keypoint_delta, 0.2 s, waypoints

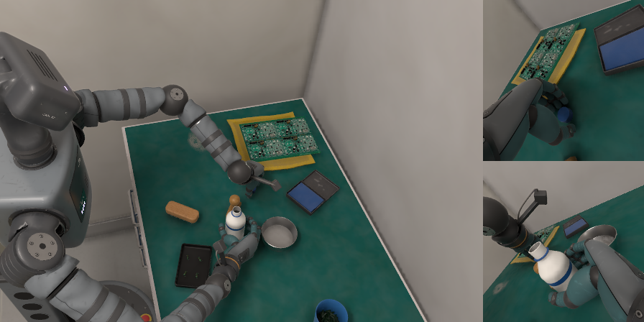R 55 1084 668, -28 34 90, 95 0 30, 61, tips 15 8 125, 21 84 126, 4 85 126, -12 86 122, -28 84 110. L 110 1129 827, 0 100 0, -38 0 -92, 39, tips 15 -20 124, 22 -73 125, 4 -74 125, -12 -72 122, -28 -74 110. Camera 1143, 5 77 64, 100 -7 0

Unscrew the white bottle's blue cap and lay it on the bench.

R500499500486501496514501505t500493500i500508500m500507500r500507500l501507499 L499501499492500480509500522t501514500i499492501m500488500r500492500l500492500
